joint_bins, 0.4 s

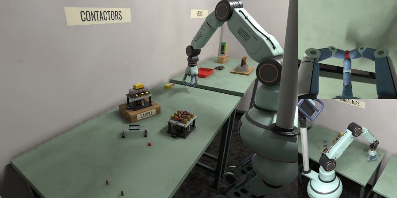R joints 26 37 95 5 41 -13, 467 -240 43, 1 0 -100, 96 -28 1, 9, tips 0 -13 132, 11 6 132, -10 6 132. Torso joints 286. Base. Camera -38 963 512, 54 -74 -41, -81 -58 -3

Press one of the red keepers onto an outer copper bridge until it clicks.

96 94 181 126 106 113 0 128 128 128 128 128 128 128 128 128 128 128 128 128
